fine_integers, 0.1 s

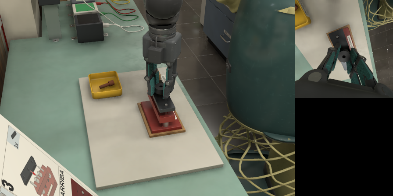R 447 293 116, 0 0 -100, -91 41 0, 28. Camera 491 1051 623, -1 -81 -58, -100 1 0
44684,29268,11568,17097,-26342,-7,2847

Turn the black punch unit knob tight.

44545,29287,11573,10418,-29539,48,1881
